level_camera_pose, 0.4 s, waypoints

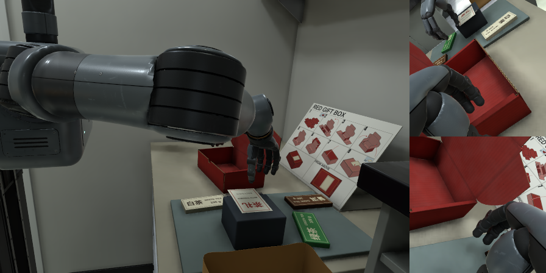R 167 299 696, 0 100 1, 56 -1 83, 63, tips 17 7 123, 27 86 125, 6 86 124, -16 87 121. L 45 311 1031, -1 100 0, -38 0 92, 43, tips 17 -17 124, 26 -76 124, 6 -77 124, -15 -77 120. Base. Camera 1275, 1 27 96, 100 -5 0
R542575424500600501556499583063t500500500i500500500m500500500r500500500 L511578508499600500462500592043t500500500i500500500m500500500r500500500 B500500500

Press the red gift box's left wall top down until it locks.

Ri500499500m500499501r500501500 L510578511499600500462500592043i500500501
